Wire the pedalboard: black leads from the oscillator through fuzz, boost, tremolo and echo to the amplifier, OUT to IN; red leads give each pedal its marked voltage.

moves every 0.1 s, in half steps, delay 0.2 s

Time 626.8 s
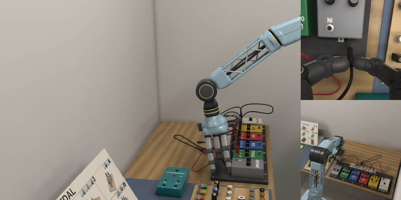C515 R564659595523597487474493404005t500485657i530595676m500513661r470595677e648531595

hold
Rt500505498m500489493
hold
Rt500507497i500501499m500486491r500501499
R502502499t500511494i500502499m500481488r500502499
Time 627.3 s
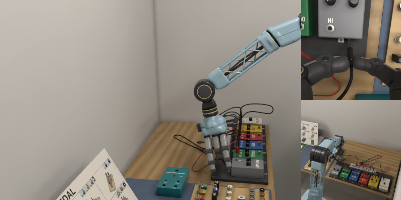C515 R564659595524596487474493404005t500485657i530595676m500513661r470595677e646532596

Rt500513492i500501499m500479487r500501499
R500502500
Rt500514492i500499501r500499500
Rm500479487
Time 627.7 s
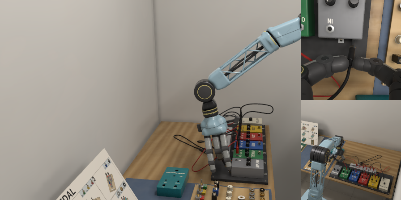C515 R565659595523596487474493404004t500485658i530596675m500512660r470596676e647532596

R500500500
hold
hold
R494486502502504506500
R490468502505508511500
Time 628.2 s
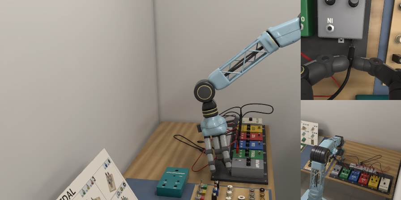C515 R565660595523596487474493404004t500485659i530595676m500512661r470595676e646532596

R493442503508512518500
R496424506512516523500
R512420508515518526500
R526428511516518528500
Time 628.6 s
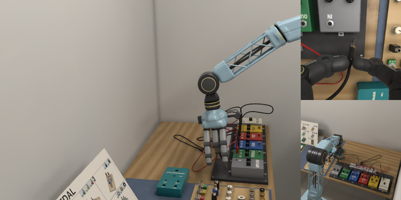C515 R562651595513599490468495405004t500485659i530595676m500512661r470595676e653529593

R543450515516518528500
R562474518515516526500
R569496519516514522500
R563516517513512516500
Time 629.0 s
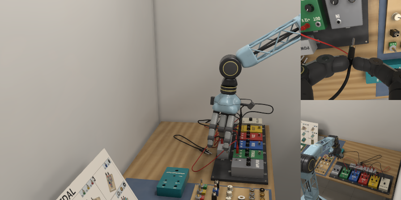C515 R569638598491600502456498410004t500485659i530595676m500512661r470595676e675522580

R544530512509508511500
R520536507
R505528502
R498514501
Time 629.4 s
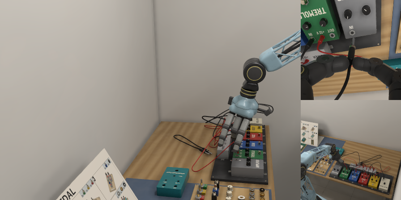C515 R580642602480597511449499414004t500485659i530595676m500512661r470595676e692520569

hold
hold
R500500500
hold
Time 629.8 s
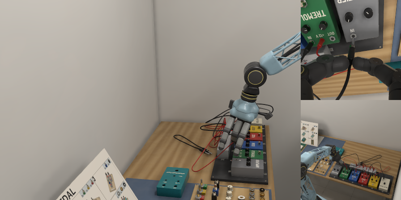C515 R580645602481597511450500414004t500485659i530595676m500512661r470595676e691520570

hold
hold
hold
R501504497504500500500
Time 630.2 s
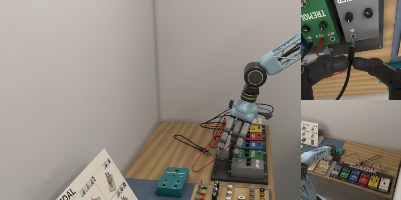C515 R580645602481597511450500414004t500485659i530595676m500512661r470595676e691520570

R501508493512500502500
R501508491513500501500
R501508491512500502500
R498510496
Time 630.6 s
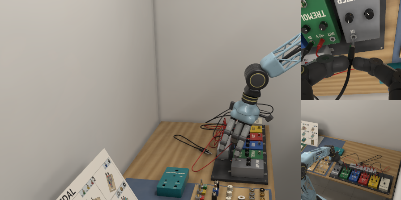C515 R581646601480597516450504414004t500485659i530595676m500512661r470595676e691520569

R499510498503500501500
R498510501
R496510502
R496510502
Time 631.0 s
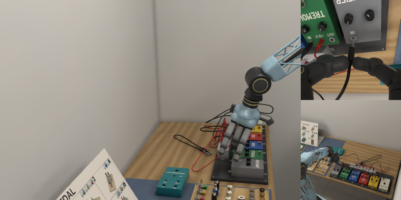C515 R580648601479596520449507414004t500485659i530595676m500512661r470595676e690520569

R499510498
R503510497
R501506497
hold
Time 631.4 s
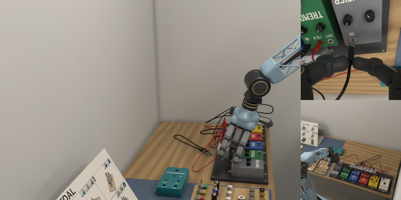C515 R580651600479596520449507414004t500485659i530595676m500512661r470595676e689520570

R500502500
hold
Rt500516490m500476484
R500508500491500493500t500522485i500501499m500467475r500501500
R499518503480502484500t500523483m500465472
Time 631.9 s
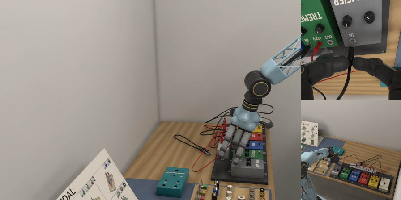C515 R580651600479596520449507414004t500485659i530595676m500512661r470595676e688520570

R496524506474502480500t500524482i500500499
R499524503474500478500i500499500r500499500
R500524500481500486500
R500526500
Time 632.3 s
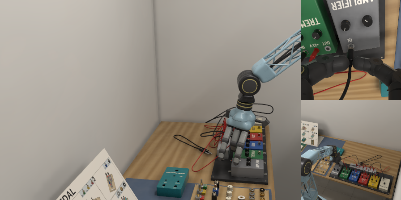C515 R580654600490599507449501414004t500485659i530595676m500512661r470596676e682520575

R501522497
R501524497499500498500
R501530497
R501532497
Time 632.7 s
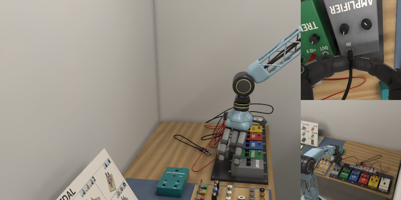C515 R580656600494600502449498414004t500485659i530595676m500513661r470595676e677521579

hold
hold
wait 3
R501514497t500515491m500476486
R501502497t500503499m500495499
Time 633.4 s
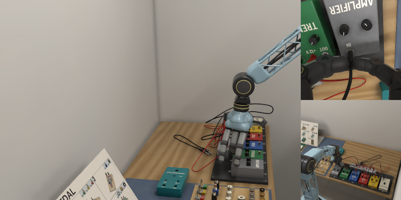C515 R580657600494600502449498414005t500485657i530595676m500513660r470595676e676521579

R503500497t500499500m500499500
R501498497m500501499
R502488499t500499499
R500474500t500499499m500503500
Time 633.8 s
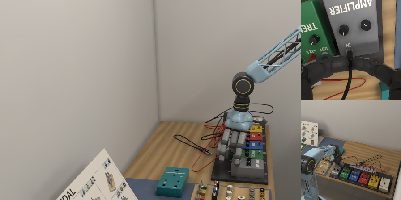C515 R580656600495600501449498414005t500484658i530595676m500512660r470595676e677521579

R500458500t500496499i500504498m500506500r500504498
R500450500t500496500i500517491m500505501r500516491
R501436502i500520489r500520489
R499420503i500517490r500517490
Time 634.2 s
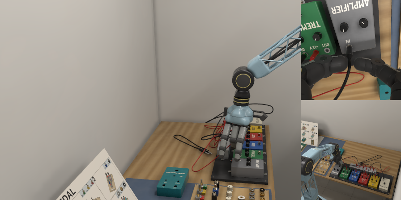C515 R580649600495600501449498414011t500482657i530596675m500516660r470596675e680521577

R499408503i500515489m500501500r500512492
R495404504i500511492r500511492
R475418523498506496500i500508494
R451440544498510494500i500504497r500505495
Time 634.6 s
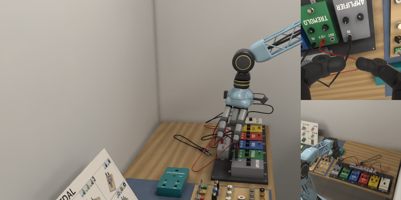C515 R580631600494600501449498414015t500480657i530618662m500518660r470617663e687520572

R431472563495512493500
R423492571496514495500r500502498
R419502575496516495500r500503497
R420504574498516494500r500503497
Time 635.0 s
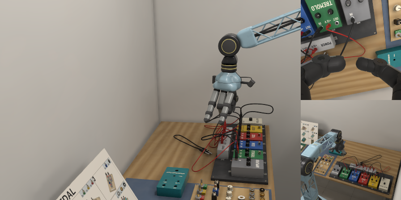C515 R569620610498600499443498418016t500479658i530625657m500518660r470620661e680521578

R426510576498516494500r500505496
R433518580496516495500r500503497
R447530585497514497500
R459542589498512496500r500505496
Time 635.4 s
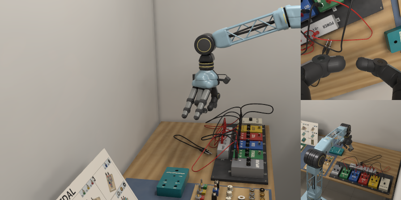C515 R552621626502600496433499425016t500479658i530625657m500518660r470621660e660526592

R471550588498512496500r500505496
R477556590499510498500
R480556588499510498500
R483560585498510496500t500502500m500498500r500501499
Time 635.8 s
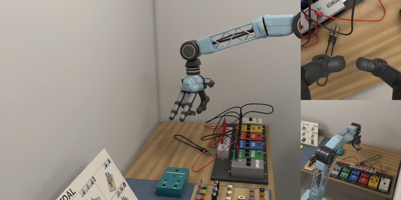C515 R544630645505600493426499432016t500479658i530625657m500518660r470623658e646535605

R492574570499508498500t500505500m500495500
R505586548500506500500t500501500m500497499r500499501
R520592522500504500500m500499500r500499500
R529596501t500502500m500498500r500500499
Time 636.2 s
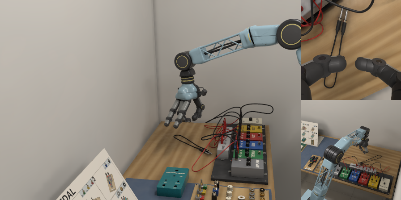C515 R541645662507599491422500437011t500482658i530625657m500516660r470625657e636545617

R530590490t500501499i500499501m500497499r500499501
R526580489t500501500i500500499m500499500r500502499
R517564493
R509546496t500502499i500499500m500498499r500498502
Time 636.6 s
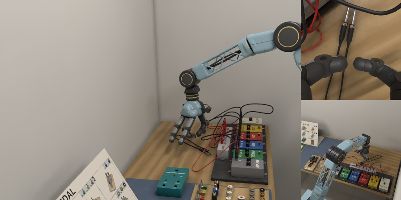C515 R547665662507599491421500438008t500482657i530624657m500513659r470625657e634547621

R504522498t500501500i500503497m500500501r500499500
R500506500m500499500
Rt500502500i500503497m500497499r500499501
Rt500500501i500505496m500499500r500503497
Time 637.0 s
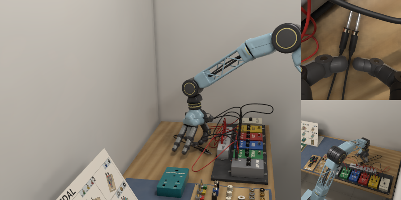C515 R549673662507599491421500438006t500483657i530619662m500513660r470622659e633549622

R502502499t500501501m500501501r500505496
R501508497503500503500i500505496m500502501
R502514495507498506500i500504496r500504496
R502514495506498504500r500502498
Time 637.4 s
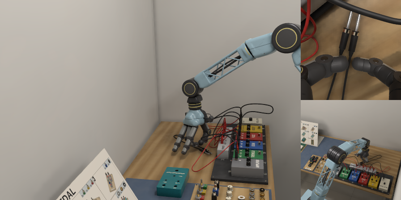C515 R549674662507599491421500438005t500484658i530622660m500512660r470622659e633549622

R500514500r500501499
R499512503i500501499
R500506500
R496502495501494502500
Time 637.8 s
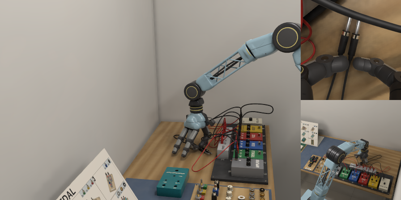C515 R549677661505600494422500438006t500484658i530624657m500513660r470625656e634548621

R491502493500488500500
R488502492500486500500
R485502491498484501500
R486500488498482501500
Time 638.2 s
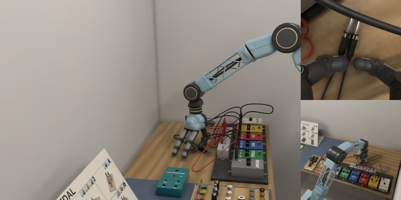C515 R548678660505600495425500433005t500484658i530625657m500513660r470625656e633548621

R488502488498482501500
R488502486501482502500t500500499
R488502488501482502500
R491502489498484501500
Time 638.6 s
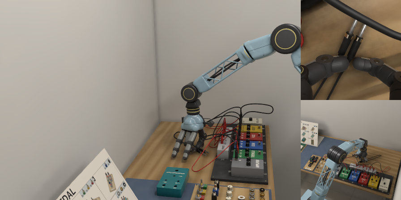C515 R545678658505600494435499424006t500484658i530625657m500513660r470625656e632549622

R495500493498490501500
R499500498500494500500
Rt500500501
R501500502
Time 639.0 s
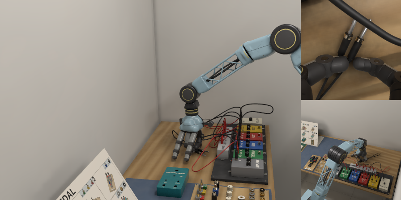C515 R543678656505600495443498418006t500484657i530625657m500513660r470625656e632550622

R501500502
hold
hold
Rt500499501
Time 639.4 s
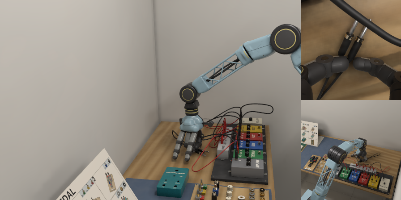C515 R543678656505600495444499417006t500485658i530625657m500513660r470625656e632550622

hold
hold
hold
hold
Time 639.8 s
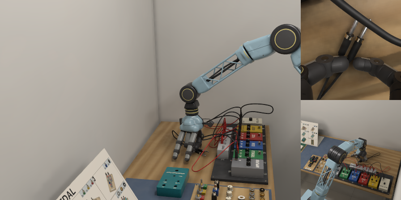C515 R543678656505600495444499417006t500484658i530625657m500513660r470625656e632550622

Rt500497501m500502500
hold
R502500499500504500500t500496501
R504500498499508503500
